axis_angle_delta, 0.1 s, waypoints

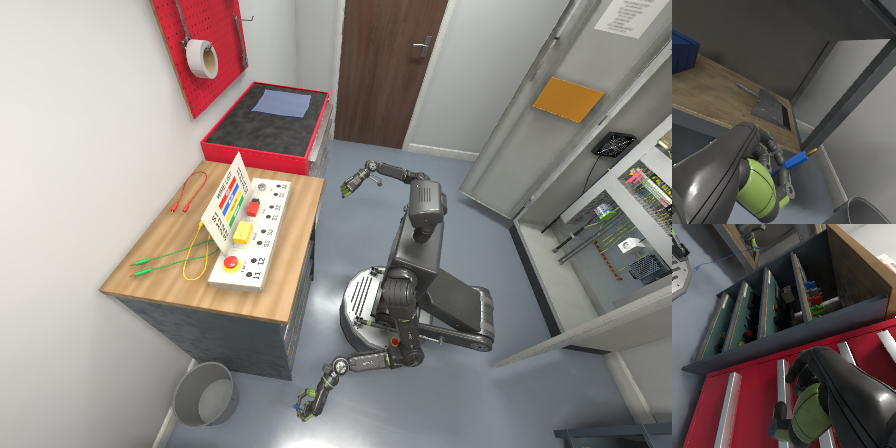R 424 -345 621, 48 10 -87, 16 97 20, 15, tips 17 26 107, 17 68 107, 6 43 74, -10 40 66, -22 39 60. L 262 629 415, 80 46 -38, 49 -87 -2, 0, tips 17 -38 105, 19 -56 107, 6 -45 63, -10 -43 56, -22 -42 51. Base. Camera 172 718 1630, 17 -63 -76, -93 -35 8

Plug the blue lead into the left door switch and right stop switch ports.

right position: 0.0 0.0 -0.1; rotation: 0.80 -0.49 0.35 0.1
left position: -0.7 1.9 7.0; rotation: 0.66 -0.72 0.21 4.8; gripper: 0.0; thumb: 0.1 -0.5 -0.3; index: 0.1 0.5 -0.2; middle: 0.0 0.1 0.1; ring: 0.0 0.1 0.1; little: 0.1 0.1 0.1
base: 0.0 0.0 0.0
